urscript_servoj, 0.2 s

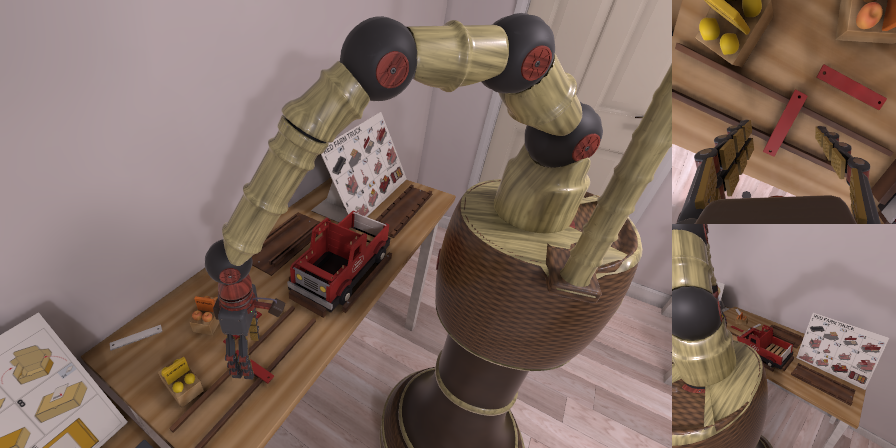R joints -35 47 31 69 1 33 21, 570 379 66, 0 1 -100, 24 -97 -1, 85. Torso joints 423. Base. Camera 239 781 799, 25 -76 -60, -95 -32 1
servoj([-0.6083, 0.8202, 0.5447, 1.1984, 0.0124, 0.5712, 0.3586])
rq_move(90)
set_torso([0.423])
set_base([0.000, 0.000, 0.0000])

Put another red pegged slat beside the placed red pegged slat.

servoj([-0.6112, 0.8249, 0.5431, 1.1937, 0.0012, 0.5756, 0.1961])
rq_move(22)
set_base([0.000, 0.000, -0.0001])
